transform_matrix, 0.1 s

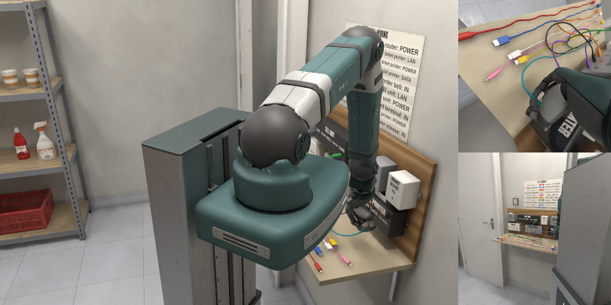R 125 483 952, 56 -4 -83, -70 50 -50, 0, tips 17 36 106, 19 55 108, 6 44 63. Base. Camera 341 -522 1664, -53 74 -41, 82 57 -3
matrix: -0.437 -0.705 0.559 0.125 -0.863 0.504 -0.039 0.483 -0.254 -0.499 -0.828 0.952; gripper: 0.000; thumb: 0.017 0.036 0.106; index: 0.019 0.055 0.108; middle: 0.006 0.044 0.063
base: 0.000 0.000 0.000

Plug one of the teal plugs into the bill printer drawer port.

matrix: -0.439 -0.704 0.558 0.128 -0.863 0.503 -0.043 0.486 -0.250 -0.501 -0.829 0.952; thumb: 0.019 0.051 0.097; index: 0.022 0.041 0.099; middle: 0.006 0.045 0.063
